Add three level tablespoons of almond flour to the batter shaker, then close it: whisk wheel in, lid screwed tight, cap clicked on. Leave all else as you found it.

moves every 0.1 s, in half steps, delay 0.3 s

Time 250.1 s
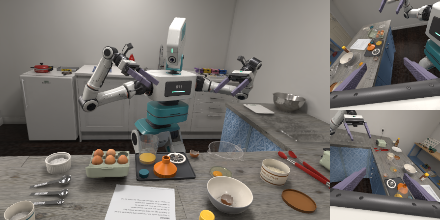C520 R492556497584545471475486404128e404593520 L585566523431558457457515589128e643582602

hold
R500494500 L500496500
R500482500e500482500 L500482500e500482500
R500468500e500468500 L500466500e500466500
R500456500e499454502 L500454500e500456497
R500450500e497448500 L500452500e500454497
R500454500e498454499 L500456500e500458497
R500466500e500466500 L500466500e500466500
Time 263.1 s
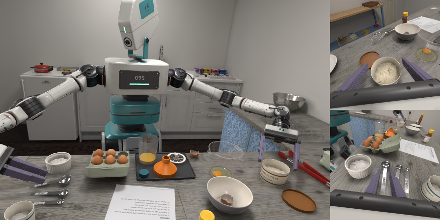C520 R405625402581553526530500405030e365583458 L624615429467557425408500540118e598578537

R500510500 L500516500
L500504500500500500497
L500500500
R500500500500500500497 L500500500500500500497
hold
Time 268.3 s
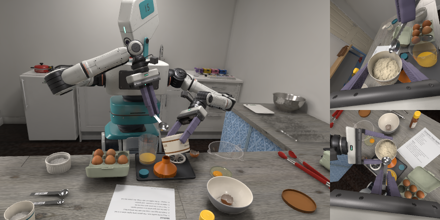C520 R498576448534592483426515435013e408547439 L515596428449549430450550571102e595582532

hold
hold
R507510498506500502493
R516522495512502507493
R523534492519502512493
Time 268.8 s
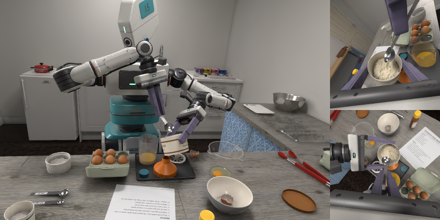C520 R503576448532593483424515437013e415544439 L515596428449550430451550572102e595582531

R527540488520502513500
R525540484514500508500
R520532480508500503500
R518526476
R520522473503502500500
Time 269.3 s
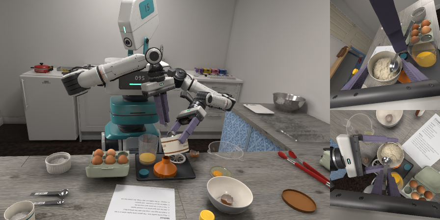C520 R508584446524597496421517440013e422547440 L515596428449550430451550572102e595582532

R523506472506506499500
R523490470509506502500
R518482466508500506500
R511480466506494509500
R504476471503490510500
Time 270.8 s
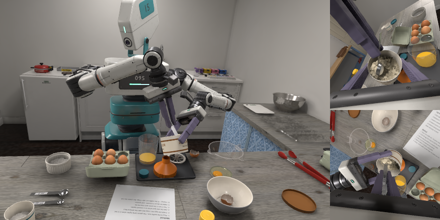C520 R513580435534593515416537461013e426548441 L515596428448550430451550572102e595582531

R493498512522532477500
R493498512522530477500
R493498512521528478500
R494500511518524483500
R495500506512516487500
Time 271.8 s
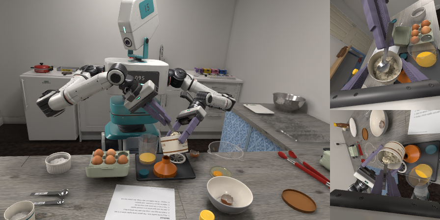C520 R510579440571569518429569516013e398570440 L515596428449550430451550572102e595582531

hold
hold
L500498500500500500497
hold
hold
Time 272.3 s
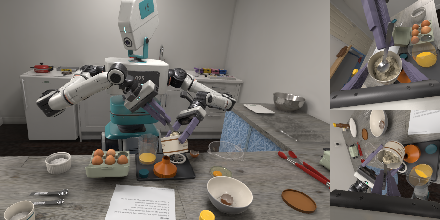C520 R510580440571569517429569517013e398570440 L515596428449550430451550572102e595582531

L500500500
hold
R502500501503502500500
R502500501504508498500
R502500501506516495500
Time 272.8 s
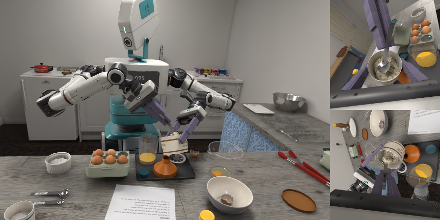C520 R510579440571569517429569517013e398570440 L515596428449550430451550572102e595582531

R503498502508522493500
R503498502509522492500
R503500502508520493500
R502500501505514496500
hold
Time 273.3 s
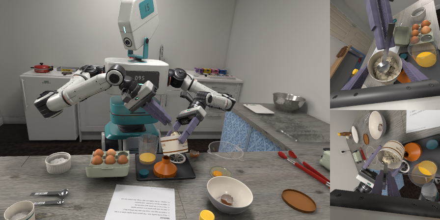C520 R511579440575565511435570529013e395571441 L515596428449550430451550572102e595582531

R500500500501502498500
hold
R500500500
hold
hold
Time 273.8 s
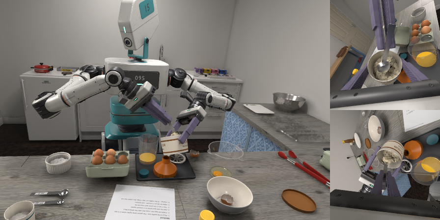C520 R511579440578562507440571538013e393573442 L515596428449550430451550572102e595582531

hold
R500500500501502498500
R500500500504506495500
R500500500507510490500
R499500502508514489500
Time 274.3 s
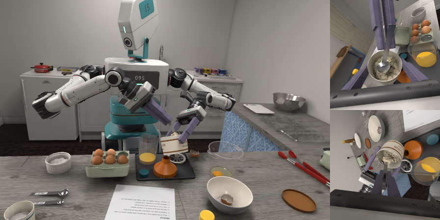C520 R511579440578562507440571538013e392573442 L515596428449550430451550572102e595582531

R499498502507512490500
R500498500505508494500
R500500500504504498500
hold
R500500500
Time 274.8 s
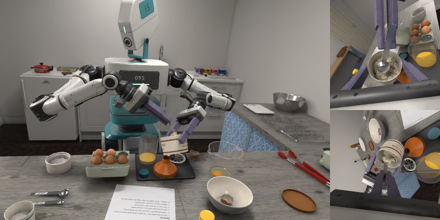C520 R511579441583556502450573547013e389576444 L515596428449550430451550572102e595582531

hold
R500500500500500497500
R500500500504506495500
R500500500507512490500
R500500500508514489500
R499500502507512490500
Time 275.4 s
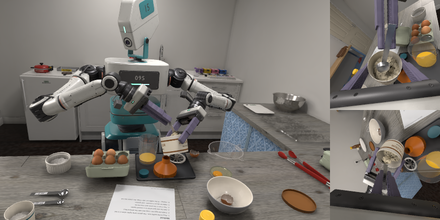C520 R511579440584554502452573550013e388577444 L515596428449550430451550572102e595582531

R499500502505506494500
hold
hold
hold
hold
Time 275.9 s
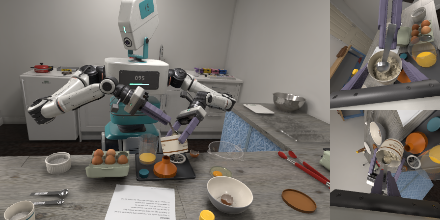C520 R511579441588548497463572558013e385581446 L515596428449550430451550572102e595582531

hold
hold
hold
hold
hold
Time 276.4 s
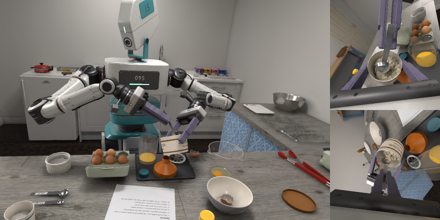C520 R511579441588548497463572558013e385581446 L515596428449550430451550572102e595582531

R500500500495496506500
R496502502490488513500
R494502505482478524500
R491504506474472531500
R489504504471468536500
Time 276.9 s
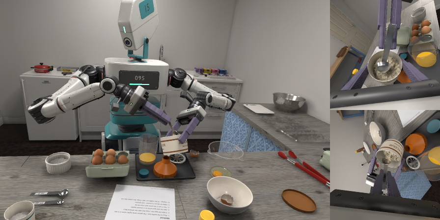C520 R511579441586550498459573555013e385580446 L515596428449550430451550572102e595582531

R488504506469466537500
R488504506469464537500
R488506506469464537500
R488506506469466537500
R488506506468466536500
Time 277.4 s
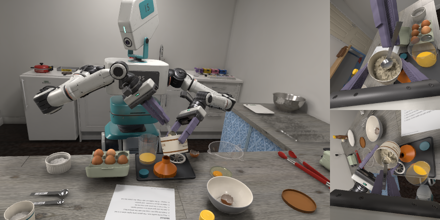C520 R508581442566575504426564520013e395567440 L515596428449550430451550572102e595582531

R488506506469466534500
R490508503473470532500
R498516493482482521500
R506526482490492510500
R509530474498496503500
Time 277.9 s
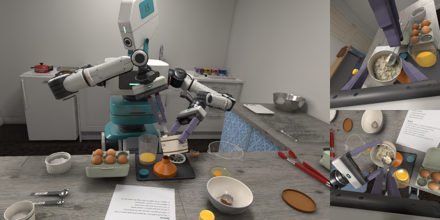C520 R505582444536593497409534477013e411551438 L515596428449550430451550572102e595582531

R513528472
R514512468504500501500
R512496464507502500500
R511488468511510496500
R514484475514518491500
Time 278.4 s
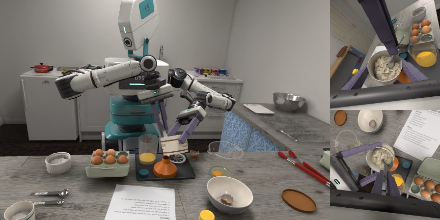C520 R507589438529596494408525469013e417550439 L515596428449550430451550572102e595582531

R516484482517524488500
R515486486515526486500
R508482496508520489500
R501476508502512491500
R500478517504512485500
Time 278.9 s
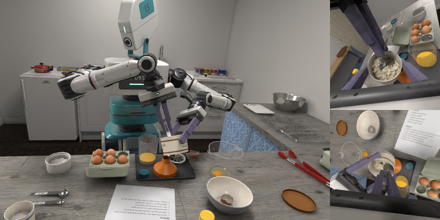C520 R511585431535594503407535486013e419551439 L515596428449550430451550571102e595582531

R499484522511514478500
R499490522519516472500
R500494523521520468500
R500496523523520467500
R500496523521518468500
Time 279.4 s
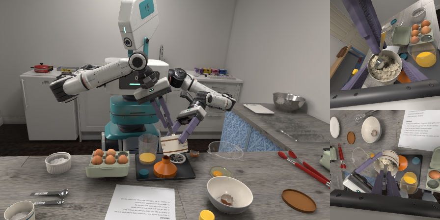C520 R511580435549587504413549503013e412554438 L515596428448550430451550572102e595582531

R500496517519514474500
R500498513513510482500
R500500507506506492500
R500500503
hold
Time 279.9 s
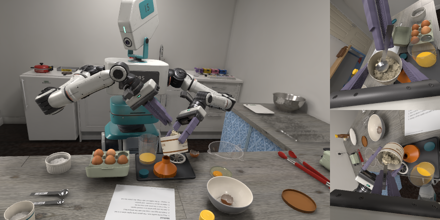C520 R511579440572569509432568528013e397567440 L515596428449550430451550572102e595582531

hold
hold
hold
hold
hold
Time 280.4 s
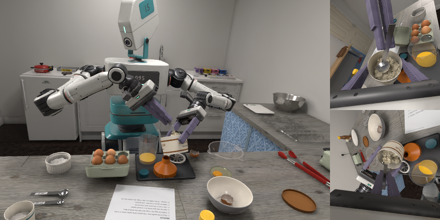C520 R511579440574567508434569530013e395569441 L515596428449550430451550572102e595582531

hold
hold
hold
hold
hold
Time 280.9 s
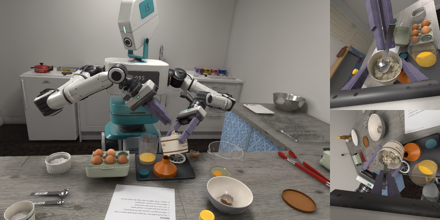C520 R511579440574567508434569530013e395569441 L515596428449550430451550572102e595582531

hold
hold
hold
R499500502493494502500
R498498506482488507500
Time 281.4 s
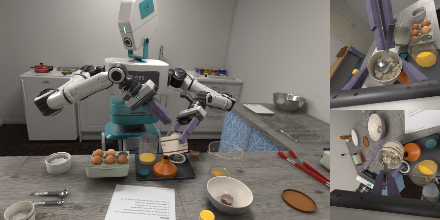C520 R511579440574567508434569530013e395569441 L515596428449550430451550572102e595582531

R496496512468482513500
R492496517454476521500
R490496517448472523500
R487498518446468525500
R482498514447466520500
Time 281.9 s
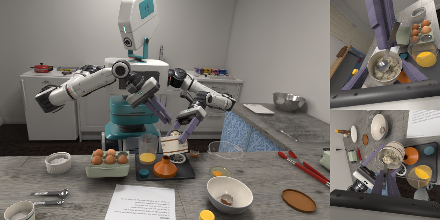C520 R510579442568573503427567509013e397566440 L515596428449550430451550572102e595582531

R474500515451464515500
R450508517460458503500
R426516519470450490500
R412522517479446482500
R411524518484444481500
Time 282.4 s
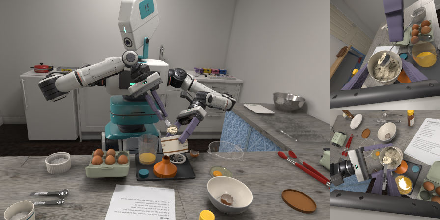C520 R505578447556581484422545455013e402553439 L515596428448550430451550572102e595582531

R415524516486444479500
R422526514488448479500
R451542515502462481500
R487556518516480485500
R509546514536498492500
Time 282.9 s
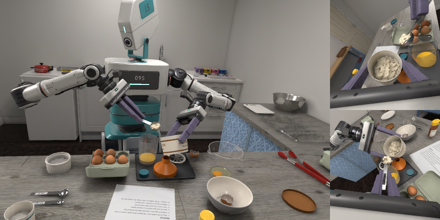C520 R481585451574568503464542417013e366568452 L515596428448550430451550572102e595582531

R512524511552512497500
R508508509564520501500
R506500505570522503500
R505496504573522503500
R505494504573522503500
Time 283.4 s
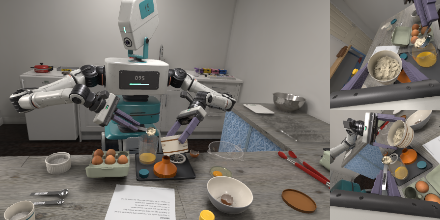C520 R479595455580554526475569432013e357577462 L515596428449550430451550572102e595582531

R504492501572520501500
R504492498569520502500
R504490495566520502500
R504488495564518501500
R504488495564518501500
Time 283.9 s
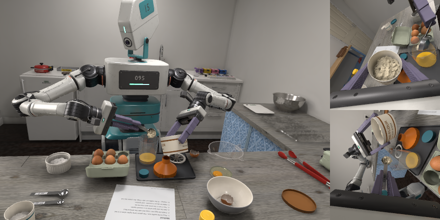C520 R480593456586532540465594499013e357582464 L515596428449550430451550572102e595582531

R502488494563518503500
R500490493560516503500
R500492493557516501500
R502494494544512501500
R501496496527506500500
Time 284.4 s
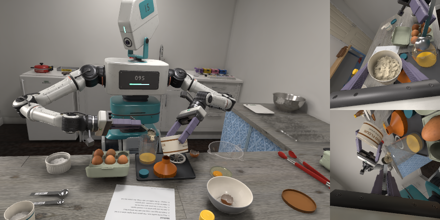C520 R481590454592509537469574559013e355585468 L515596428449550430451550572102e595582531

R501498498512502501500
hold
R500500500500500500500
hold
hold
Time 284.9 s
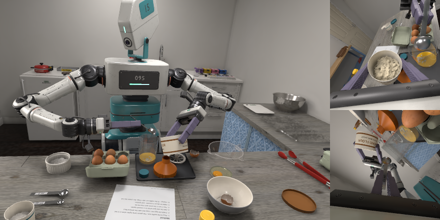C520 R481589453595500532473553580013e353586471 L515596428449550430451550572102e595582531

hold
R499496502490498500500
R495492504478494499500
R492488504460490497500
R489484504441484498500
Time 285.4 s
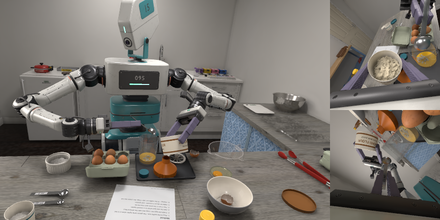C520 R481589453595500532473554580013e353586471 L515596428449550430451550572102e595582531

R487480508424478498500
R485480506412476497500
R484488505408474496500
R483498502407474497500
R488504499408474499500
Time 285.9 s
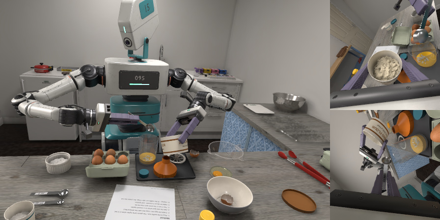C520 R478585454590518540466587537013e354582467 L515596428449550430451550572102e595582531

R494504495410478503500e500468487
R515496494422486517500
R537488491435496533500
R562478487452510547500
R579472482465524553500
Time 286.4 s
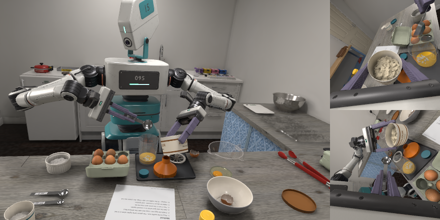C520 R476585454580552529466580450013e356575463 L515596428449550430451550572102e595582531

R586470482469530554500
R586474485472530554500
R575492484483528545500
R559512482498526536500
R537530481513520520500
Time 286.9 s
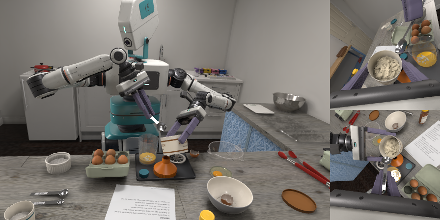C520 R495578450546588493431531435013e391552440 L515596428449550430451550572102e595582531

R521542478521514508500
R514542475519508502500
R514534475510504500500
R515526474504502498500
R516518469504504498500
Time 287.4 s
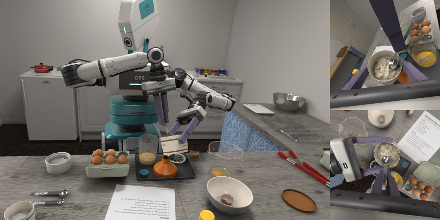C520 R507585445520598492414514451013e421540441 L515596428449550430451550572102e595582531

R517502468508506499500
R518488466510508500500
R515480466512508501500
R513476467512506501500
R507474478507504500500
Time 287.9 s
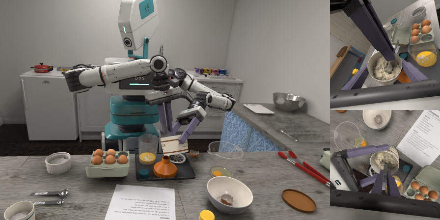C520 R511588436521598498412518456013e425544441 L515596428449550430451550572102e595582531

R503472492502504497500
R498476506504508491500
R495482514508516483500
R495490516514524478500
R496496515519528474500
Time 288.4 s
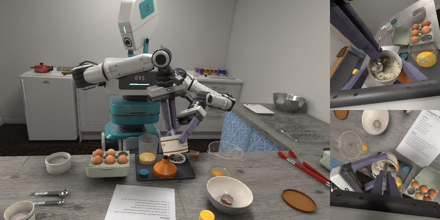C520 R513582431522598505410522462013e430541443 L515596428448550430451550572102e595582531

R496498515520530473500
R497498518522530471500
R497496518522528471500
R496498515522528471500
R496500515520530473500
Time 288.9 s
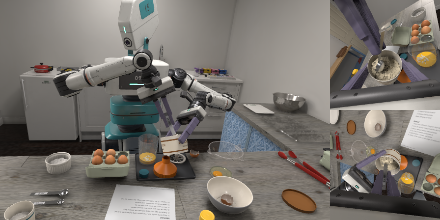C520 R512580435545589510412546489013e415548439 L515596428448550430451550572102e595582531

R498498516520528473500
R498498513517522478500
R498500509511516486500
R499500504508508493500
hold
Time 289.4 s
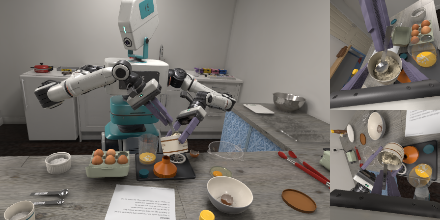C520 R511579440570571510429566523013e397561439 L515596428448550430451550572102e595582531

R500500500500500500500
hold
hold
hold
hold
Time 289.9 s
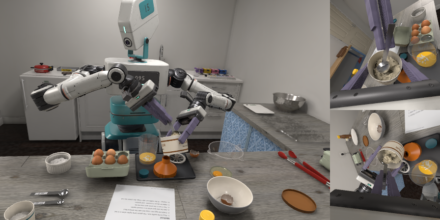C520 R511579440574567509434569530013e393564440 L515596428449550430451550572102e595582531

hold
R499500504492496504500
R498498506481490508500
R496496512466482515500
R492496517456474519500
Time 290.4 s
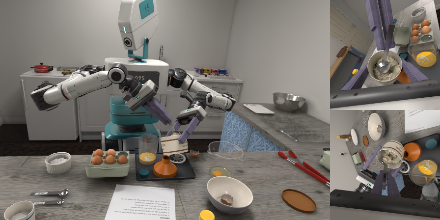C520 R511579440573567509433569529013e393564440 L515596428449550430451550572102e595582531

R490494517449470521500
R488496516446468522500
R482498514446468522500
R471500516448464516500
R450508517459458501500
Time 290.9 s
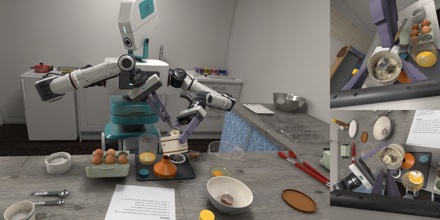C520 R509578444561579495421560487013e398555439 L515596428449550430451550572102e595582531

R426516519473450490500
R412522517480446483500
R410524517484444481500
R415524516486444479500
R424526515488446479500
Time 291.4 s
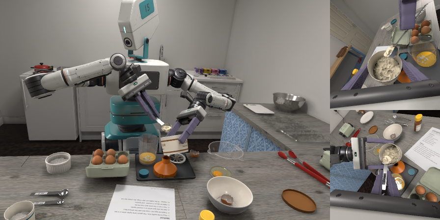C520 R496580449563576487436543436013e388553441 L515596428448550430451550572102e595582531

R454542515502462481500e432554564
R488556516518482483500
R508546516537500491500
R512524511552512497500
R511508508563518503500
